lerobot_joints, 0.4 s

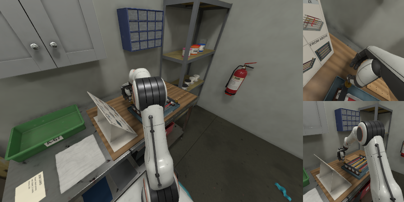R joints 28 22 89 15 44 -55, 695 -240 113, -1 1 -100, 100 -1 -1, 32, tips 24 41 176, 34 94 178, 9 94 178, -14 57 93, -31 56 84. Torso joints 435. Base. Head -42 38. Camera 6 98 664, 58 -53 -62, -67 -74 0
{"j1.pos": 27.6, "j2.pos": 22.2, "j3.pos": 89.2, "j4.pos": 14.9, "j5.pos": 44.5, "j6.pos": -54.9, "grip.pos": 23, "thumb_x.pos": 24.0, "thumb_y.pos": 40.8, "thumb_z.pos": 176.2, "index_x.pos": 33.5, "index_y.pos": 93.8, "index_z.pos": 178.0, "middle_x.pos": 8.6, "middle_y.pos": 94.2, "middle_z.pos": 177.8, "ring_x.pos": -14.0, "ring_y.pos": 57.4, "ring_z.pos": 93.1, "little_x.pos": -30.8, "little_y.pos": 56.4, "little_z.pos": 83.5, "t1.pos": 434.9, "forward.pos": 0.0, "left.pos": 0.0, "turn_left.pos": 0.0, "pan.pos": -42.1, "tilt.pos": 37.9}

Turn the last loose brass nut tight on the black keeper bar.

{"j1.pos": 30.8, "j2.pos": 19.9, "j3.pos": 92.6, "j4.pos": 18.3, "j5.pos": 44.6, "j6.pos": -60.6, "grip.pos": 24, "thumb_x.pos": 19.8, "thumb_y.pos": 39.1, "thumb_z.pos": 176.9, "index_x.pos": 33.5, "index_y.pos": 93.9, "index_z.pos": 178.0, "middle_x.pos": 8.6, "middle_y.pos": 93.6, "middle_z.pos": 177.7, "ring_x.pos": -14.1, "ring_y.pos": 57.1, "ring_z.pos": 93.3, "little_x.pos": -29.7, "little_y.pos": 55.5, "little_z.pos": 84.0, "t1.pos": 434.9, "forward.pos": 0.0, "left.pos": 0.0, "turn_left.pos": 0.0, "pan.pos": -42.1, "tilt.pos": 37.9}
